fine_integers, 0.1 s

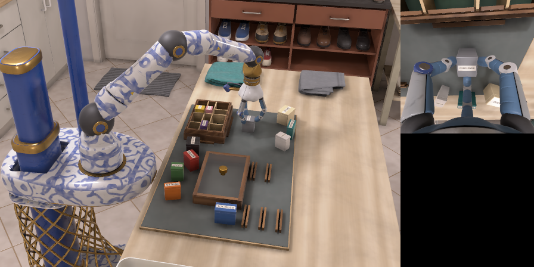R 516 350 69, 0 0 -100, 53 85 0, 43, tips 0 -30 146, 25 15 146, -24 14 146. Base. Camera 640 -1230 1038, -16 82 -55, 98 20 0
51635,35026,6936,8710,30176,-4,4256,0,-3046,14608,2535,1517,14641,-2409,1396,14591,0,0,0

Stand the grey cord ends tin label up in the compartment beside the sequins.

51646,35042,6915,8710,30175,-2,2756,0,-2028,14323,1316,660,14096,-1320,762,14170,-1,22,1
